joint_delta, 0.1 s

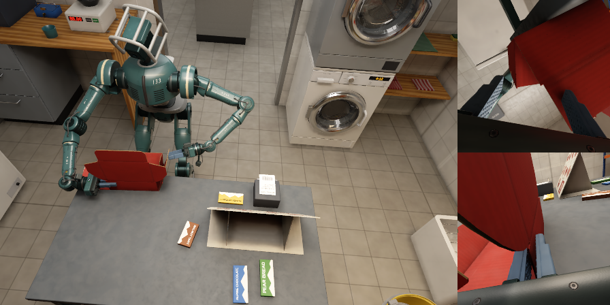R joints 66 23 -79 36 -16 84 -107, 571 -84 58, -14 99 -5, 99 14 1, 8. L joints 26 75 -59 117 4 31 -166, 392 153 73, 36 -93 -4, 74 25 63, 83. Torso joints 284. Base. Camera 1287 453 1194, -64 0 -76, -6 100 4

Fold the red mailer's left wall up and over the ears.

R500501497503496496502496 L467429543478464505452507 T499 B500500500
